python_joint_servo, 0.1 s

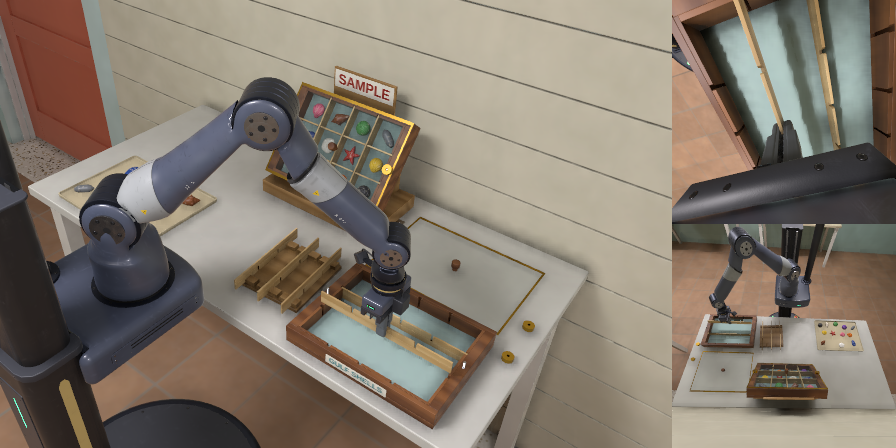R joints 58 57 77 1 47 -149, 335 -435 880, 1 0 -100, 100 1 1, 3. Torso joints 575. Base. Camera -460 -880 1840, 64 47 -61, 61 -79 3
arm.servo_j([1.011, 0.986, 1.336, 0.009, 0.812, -2.597])
arm.gripper.move(0.003)
torso.move(0.575)
base.move(0.000, 0.000, 0.000)

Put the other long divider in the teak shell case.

arm.servo_j([1.011, 1.001, 1.318, 0.013, 0.833, -2.601])
arm.gripper.move(0.000)
